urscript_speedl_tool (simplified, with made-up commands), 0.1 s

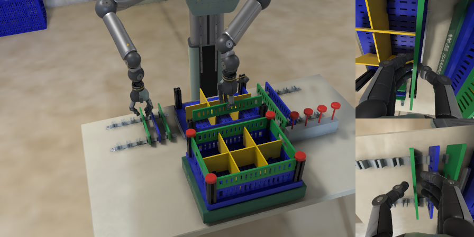R -251 1226 1500, 1 100 0, 96 -1 27, 26, tips 0 -23 145, 23 21 146, 0 21 146, -23 21 147. L 166 1111 1391, -1 100 7, 26 7 -96, 2, tips 0 11 144, 23 -8 146, 0 -8 146, -23 -8 146. Base. Camera 1314, -4 65 76, 100 6 0

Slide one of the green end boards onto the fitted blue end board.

right: speedl(in_tool([0.005, 0.000, 0.031, 0.00, 0.00, 0.00]), a=5)
right: rq_move(204)
right: set_thumb([0.000, 0.025, 0.004])
right: set_index([0.000, -0.016, 0.000])
right: set_middle([0.000, -0.019, 0.003])
right: set_ring([0.000, -0.025, 0.003])
left: speedl(in_tool([0.001, 0.002, 0.041, 0.00, 0.00, 0.00]), a=5)
left: rq_move(255)
left: set_thumb([0.000, 0.000, 0.000])
left: set_index([0.000, 0.000, 0.000])
left: set_middle([0.000, 0.000, 0.000])
left: set_ring([0.000, 0.000, 0.000])
set_base([0.000, 0.000, 0.00])
